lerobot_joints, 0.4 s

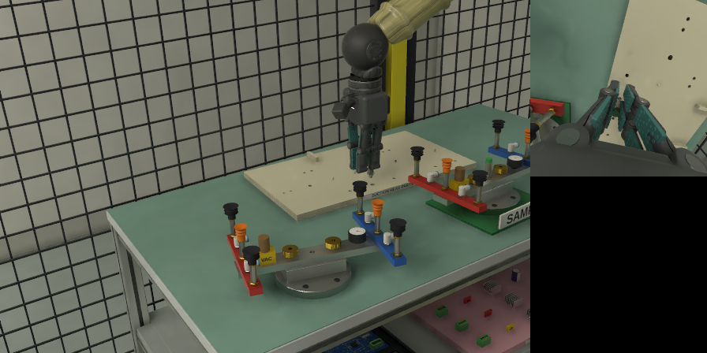R joints 114 27 47 94 -68 -59 -6, 794 -118 78, 0 0 -100, 86 -52 0, 10. Torso joints 643. Base. Camera 299 936 570, 53 -75 -41, -83 -55 -7
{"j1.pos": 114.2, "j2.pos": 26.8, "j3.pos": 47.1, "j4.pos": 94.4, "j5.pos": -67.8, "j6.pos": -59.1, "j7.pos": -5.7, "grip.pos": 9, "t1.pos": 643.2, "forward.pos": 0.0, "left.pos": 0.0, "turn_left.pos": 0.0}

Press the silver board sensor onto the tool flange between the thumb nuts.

{"j1.pos": 116.0, "j2.pos": 20.5, "j3.pos": 50.7, "j4.pos": 93.7, "j5.pos": -64.3, "j6.pos": -61.6, "j7.pos": 2.0, "grip.pos": 0, "t1.pos": 643.1, "forward.pos": 0.0, "left.pos": 0.0, "turn_left.pos": 0.0}
